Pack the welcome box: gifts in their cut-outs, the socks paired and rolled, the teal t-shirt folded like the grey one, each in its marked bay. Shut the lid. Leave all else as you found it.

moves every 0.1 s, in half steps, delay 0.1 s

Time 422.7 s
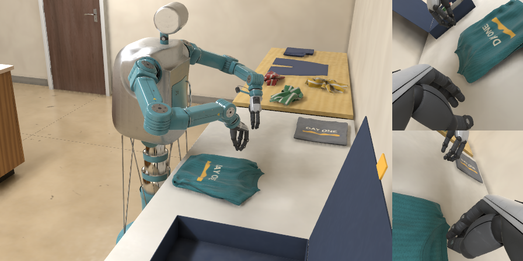C523 R543686641500600500577500564000t514541623i522550625m504550625e466634586 L568691717500600500494500600026t515474624i521433626m504432625e541639807

R484492476500516500500
R489494483500512500500
R494494489500508500500t501502500
R497496493
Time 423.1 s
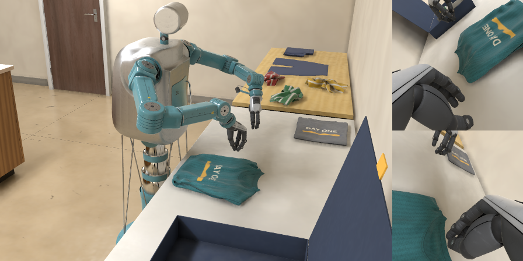C523 R540684636500600500583499556000t514542623i522550625m504550625e460632583 L568691717500600500494500600026t515474624i521433626m504432625e541639807

hold
hold
hold
R508506510500494500500t501500500i499500500m500501500
R516514520500486500500t501491501i501509502m500510501
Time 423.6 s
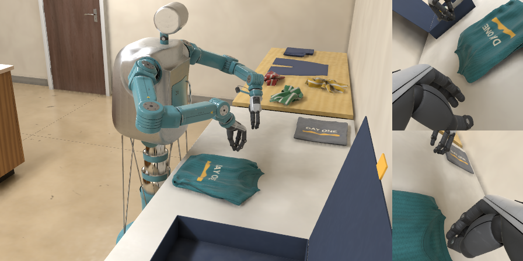C523 R540684635500600500584500555000t514542623i522550625m504550626e459632583 L568691717500600500494500600026t515474624i521433626m504432625e541639807

R526520532500476502500t501481501i501518501m500517500
R535524540500468500500t501480500i500519500m500520500
R538526544500466500500t501486500i499516499
R538528544500466500500i499508499m500508500
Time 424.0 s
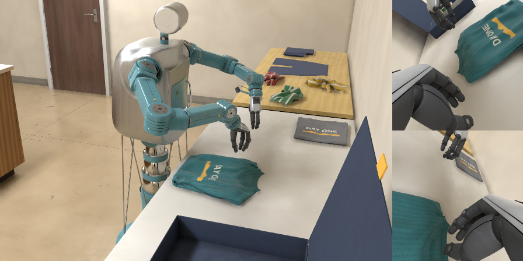C523 R545687642500600500574500568023t515527624i523565626m504565626e467636586 L568691717500600500494500600026t515474624i521433626m504432625e541639807

R538528544500466500500
R538528544500466500500
R538528544500466498500
R536528542500466498500
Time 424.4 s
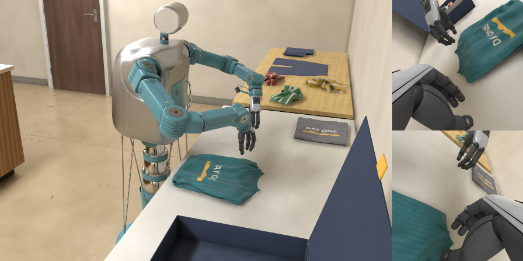C523 R552693650499600500557500582038t515520624i522573625m504573626e481641594 L568691717500600500494500600026t515474624i521433626m504432625e541639807

R536528542500466500500
R535530540500466500500
R532536535500468498500
R527540530500468498500
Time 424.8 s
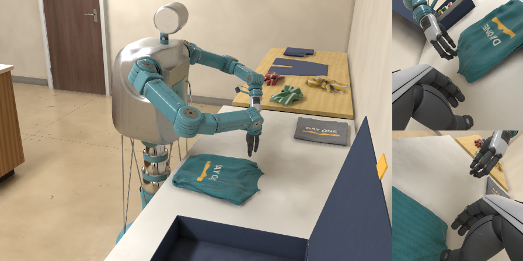C523 R561700660499600501531500595038t515520624i522573625m504573626e493645606 L568691717500600500494500600026t515474624i521433626m504432625e541639807

R519540526502470498500
R516536522502474498500
R513528515500480498500
R508518510500486498500
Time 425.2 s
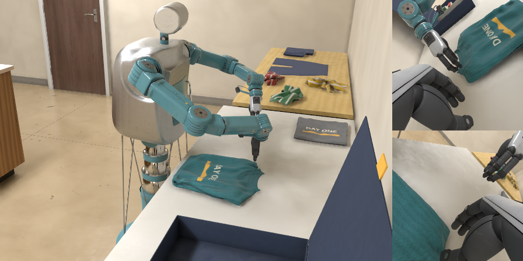C523 R565708666500600502510498599038t515520624i522573625m504573626e501648618 L568691717500600500494500600026t515474624i521433626m504432625e541639807

R503508505
R502502500500498500500
hold
R500500500
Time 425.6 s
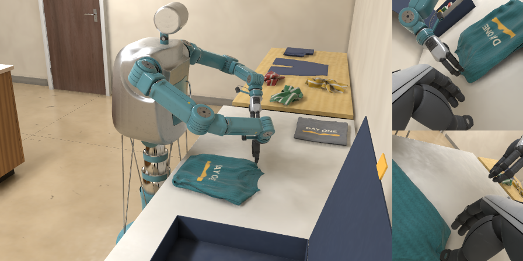C523 R566710667500600503503497600038t515520624i522573625m504573626e503649622 L568691717500600500494500600026t515474624i521433626m504432625e541639807

hold
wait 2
R498502500
hold
hold
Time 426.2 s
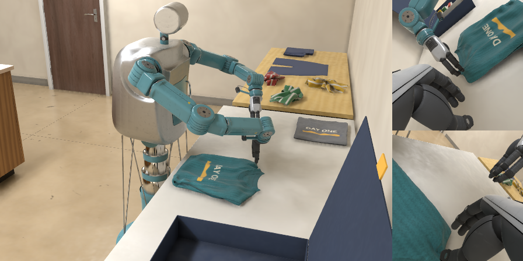C523 R566711667500600503503497600038t515520624i522573625m504573626e503649622 L568691717500600500494500600026t515474624i521433626m504432625e541639807

hold
R500504500500498500500
R500512500
R500522502500496500500
R500528502500494500500
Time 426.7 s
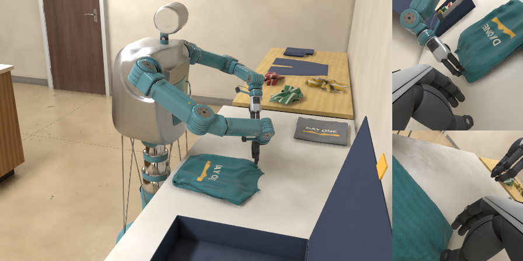C523 R566712667500600503502497600038t515520624i522573625m504573626e503649622 L568691717500600500494500600026t515474624i521433626m504432625e541639807

R500528502
R500528502500496500500
R500526502
R500524502500498500500
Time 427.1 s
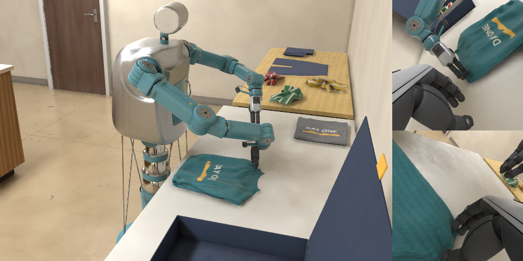C523 R566718668500600503499497600038t515520624i522573625m504573626e504651627 L568691717500600500494500600026t515474624i521433626m504432625e541639807

R500518500
R500512500
hold
R500506500i499501500
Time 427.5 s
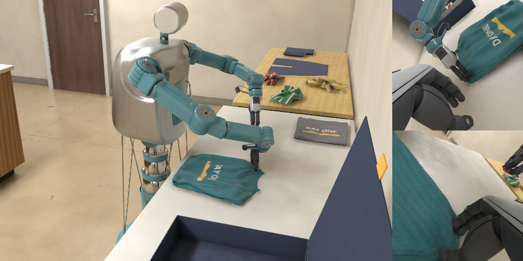C523 R566721668500600503498497600038t515520624i522573625m504573626e505652629 L568691717500600500494500600026t515474624i521433626m504432625e541639807

hold
Rt499500500
hold
Rt499503500i500498500m500496499
Rt500505500i500496500m500494499
hold
Rt500504500i500496500m500495500
Rt500504500i500496500m500496500
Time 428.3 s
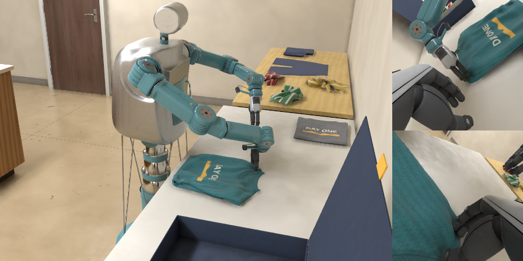C523 R566721668500600503498497600032t515523624i521571625m504568625e505652629 L568691717500600500494500600026t515474624i521433626m504432625e541639807

Rt500504500i500496500m500496500
Rt500504500i500495500m500496500
Rt500505500i500495500m500496500
Rt500505500i500495500m500496500
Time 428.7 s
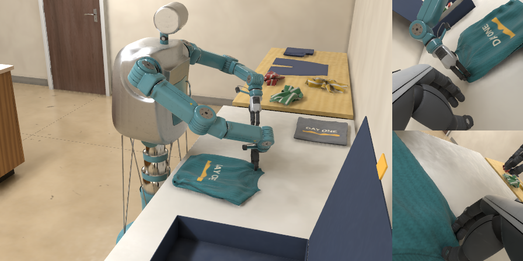C523 R566721668500600503498497600025t515526624i521567625m504563625e505652629 L568691717500600500494500600026t515474624i521433626m504432625e541639807

Rt500505500i500495500m500496500
Rt500505500i500495500m500496500
Rt500505500i500494500m500496500
Rt500506500i500494500m500495501
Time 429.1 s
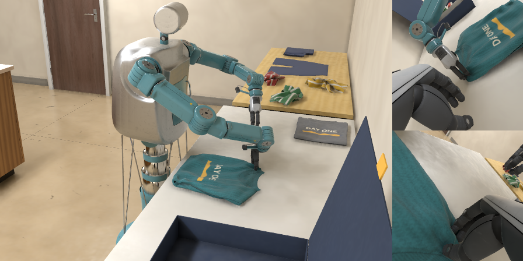C523 R566721668500600503498497600017t515529625i521563626m504559625e505652629 L568691717500600500494500600026t515474624i521433626m504432625e541639807

Rt500506499i500493499m500495500
Rt500507499i500493499m500495500
Rt500507499i500493499m500494499
Rt500502500i500494500m500494500
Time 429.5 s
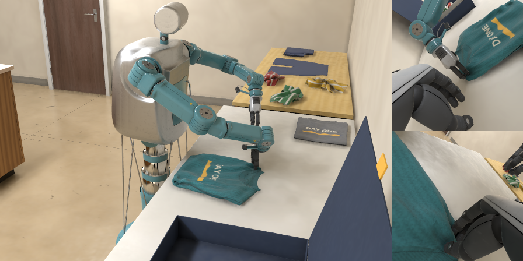C523 R566721668500600503498497600007t515533625i521557626m504553625e505652629 L568691717500600500494500600026t515474624i521433626m504432625e541639807

Rt500503499i500498499m501499499
R498506498t501515495i499490496m501496497
Rt502526491i499484493m501492496
Rt503532487i498479491m501489495
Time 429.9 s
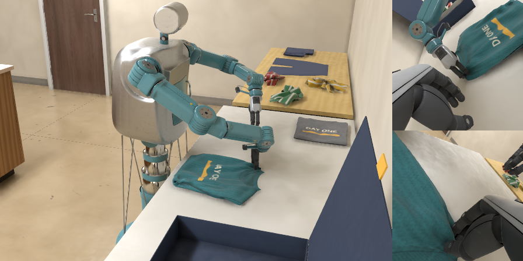C523 R566721668500600503498497600003t515535625i521554626m504550625e505652629 L568691717500600500494500600026t515474624i521433626m504432625e541639807

R498506498i498480491
R499506496t503531486
R499506494
R500506492
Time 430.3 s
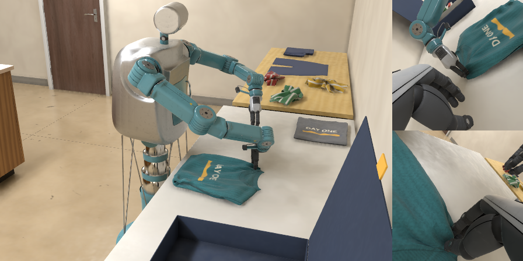C523 R566721668500600503498497600001t516536625i521552626m507551626e505652629 L568691717500600500494500600026t515474624i521433626m504432625e541639807

R500506492
R500504492
R500504492
hold
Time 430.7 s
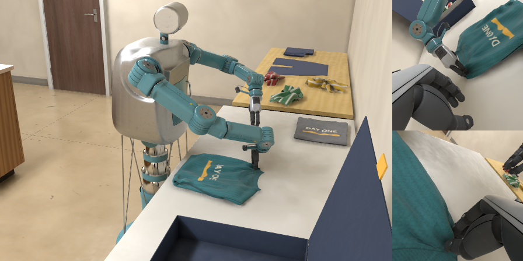C523 R566721667500600503498497600001t516536625i520552626m507551626e505652629 L568691717500600500494500600026t515474624i521433626m504432625e541639807

R501506494
hold
hold
R499504496
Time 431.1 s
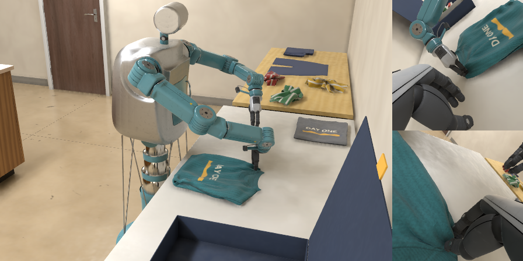C523 R566721666500600503498497600001t516536625i520552626m507551626e505652629 L568691717500600500494500600026t515474624i521433626m504432625e541639807

hold
hold
hold
R498496498498502500500e497494485
